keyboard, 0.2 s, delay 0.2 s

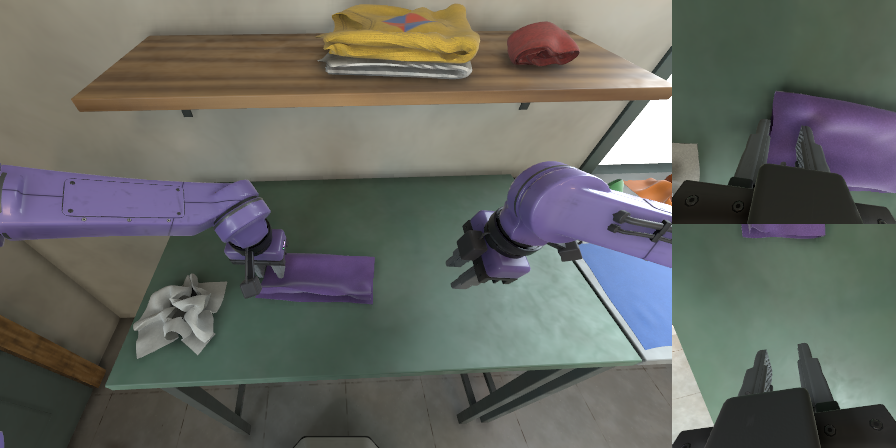R 212 431 277, -17 97 17, -2 -18 98, 30. L -132 503 331, 5 98 17, 100 -4 -6, 30. Base. Head 0 48. Camera 519, 0 74 67, 100 0 0

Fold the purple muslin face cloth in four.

L> x10
